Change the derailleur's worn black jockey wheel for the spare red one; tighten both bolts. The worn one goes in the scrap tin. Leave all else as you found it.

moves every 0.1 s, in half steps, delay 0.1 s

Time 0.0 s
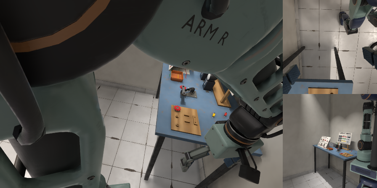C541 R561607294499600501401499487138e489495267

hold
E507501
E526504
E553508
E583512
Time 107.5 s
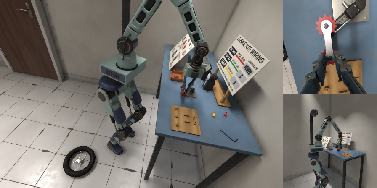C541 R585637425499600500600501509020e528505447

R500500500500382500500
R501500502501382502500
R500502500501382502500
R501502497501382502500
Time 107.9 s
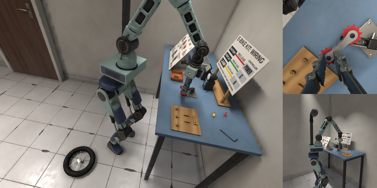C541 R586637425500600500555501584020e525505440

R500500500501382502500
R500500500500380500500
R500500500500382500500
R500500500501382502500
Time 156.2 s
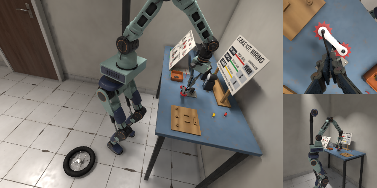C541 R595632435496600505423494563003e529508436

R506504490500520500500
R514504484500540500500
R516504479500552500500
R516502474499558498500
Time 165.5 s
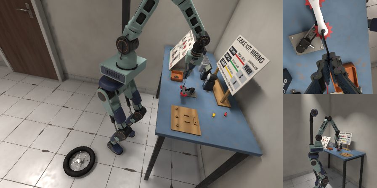C541 R591630456499599511401497516003e525504444

R500504500497500499500
hold
R499504498500500500500
hold
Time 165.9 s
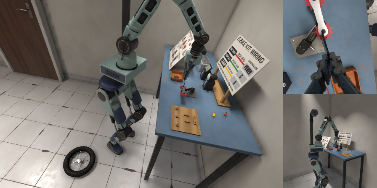C541 R591632457498600504401497516003e526505446

R502502499500504500500
R510502497500520500500
R520502495500538500500
R524502490502550499500
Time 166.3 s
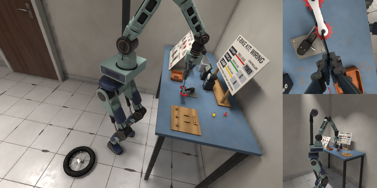C541 R592632456498600503403497523003e527505447

R527502487502558499500
R527502482501564497500
R527504478499568498500
R526504471499572498500
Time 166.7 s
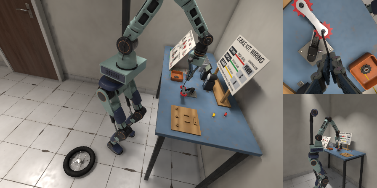C541 R597632454499600505421497561003e530506448

R523502466499578498500
R518502460499582498500
R512502456498586496500
R505502453498588496500
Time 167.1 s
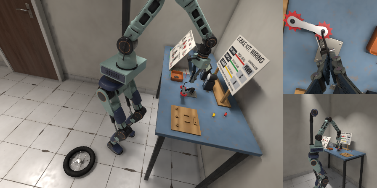C541 R602632447501600504466496594003e533508449

R497504450497592499500
R488504450498594501500
R480504452498594501500
R471504456496596502500
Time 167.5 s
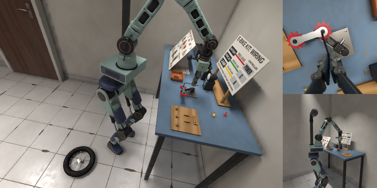C541 R602632438504600503531496595003e532507450

R464504460496598502500
R456504466497598504500
R451504473499596503500
R447504484499592503500
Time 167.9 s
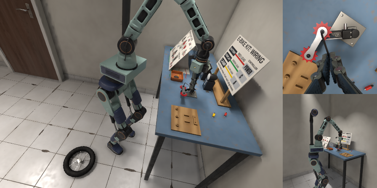C541 R596632430506600499585496553003e529505453

R446504491500592504500
R446504500503588505500
R445504507502584504500
R447504515502582504500
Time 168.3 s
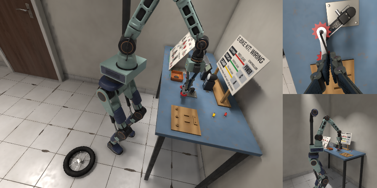C541 R588631428504600495600495491004e525503458

R450504521503576505500
R455504527505570506500
R459504529504566504500
R465504533504560504500
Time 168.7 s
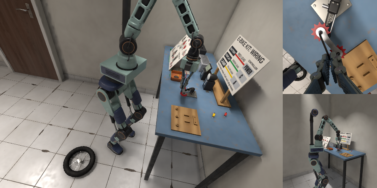C541 R581631430502600494581495441005e521501461

R468504534504552504500
R476504528504532504500
R482504522
hold
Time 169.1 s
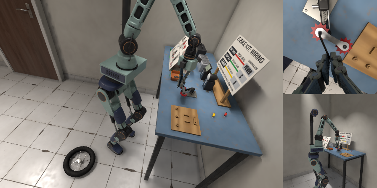C541 R578631433500600493558494419005e519501464

hold
R490504512504490504500
R497504504504474504500
R504504496504470504500
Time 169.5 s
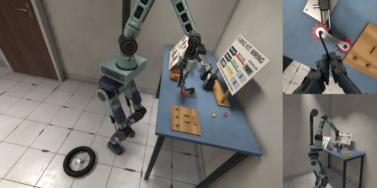C541 R578631433500600494561495421004e520501463

R509504491501470502500
R508502494500478500500
hold
R503498501
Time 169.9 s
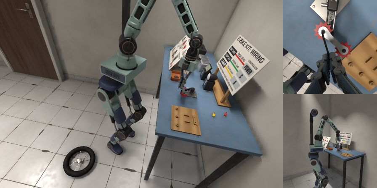C541 R579632431500600496576498435003e522501462

R503494501
R503488501
R503486501
R500490500
